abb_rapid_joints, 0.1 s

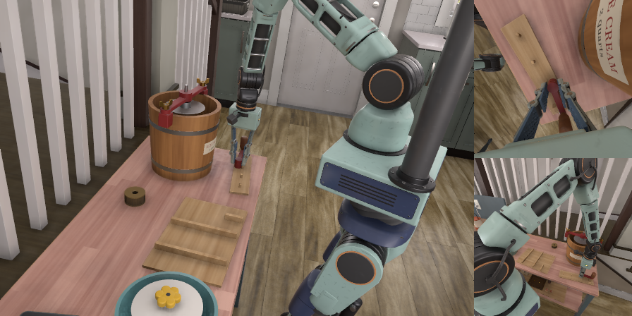R joints 3 54 -16 109 38 23 24, 460 -131 43, 0 1 -100, 96 30 0, 25. Torso joints 440. Base. Camera -119 916 685, 43 -77 -47, -84 -54 11
MoveAbsJ [3.4,54.5,-16.5,108.7,37.7,22.6,24.1], vmax, fine, tool0;
g_MoveTo 24.7;
Set_torso [439.5];
Set_base [0.0,0.0,0.0];

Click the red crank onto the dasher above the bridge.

MoveAbsJ [3.2,54.0,-16.7,109.0,37.5,22.9,24.2], vmax, fine, tool0;
g_MoveTo 13.3;
Set_base [-0.1,0.0,0.0];
